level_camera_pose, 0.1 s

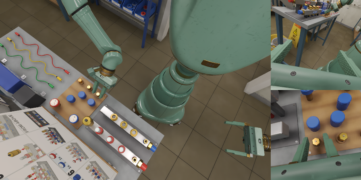R -149 637 241, -39 75 -54, -81 0 59, 34. L 451 619 41, -96 21 19, 18 -6 98, 110. Base. Camera 673, 5 92 38, 100 -6 0
R463659310461575446419500559034 L613655260404521519518494598110 B500500500

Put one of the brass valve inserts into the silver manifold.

R463659310461575446419500559000
